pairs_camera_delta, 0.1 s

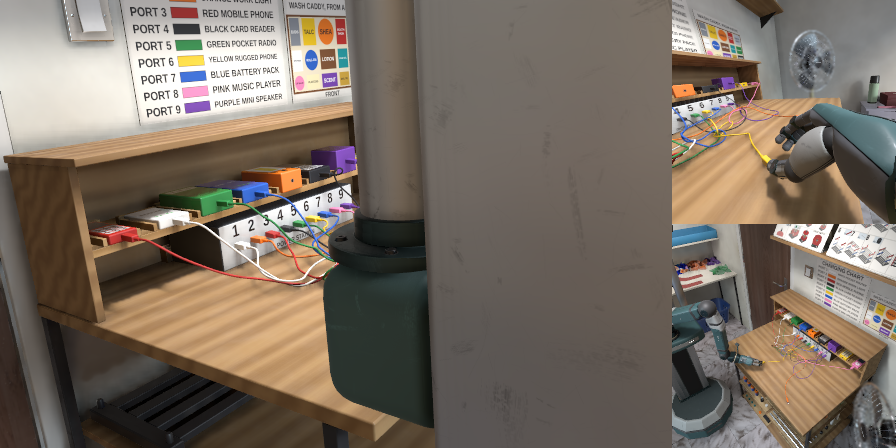R 173 66 902, -50 47 73, 54 -48 69, 25, tips 15 28 124, 23 69 125, 6 68 125. Base. Camera 1117, -8 -96 -25

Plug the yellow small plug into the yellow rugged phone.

position x=-13 y=+10 z=+17 rotation rx=-1.4 ry=-1.0 rz=-1.6 grip=+2 thumb thumb_x=+0 thumb_y=-2 thumb_z=+1 index index_x=+0 index_y=-1 index_z=+0 middle middle_x=+0 middle_y=+1 middle_z=+1 | base forward=+0 left=+0 turn_left=+0.0
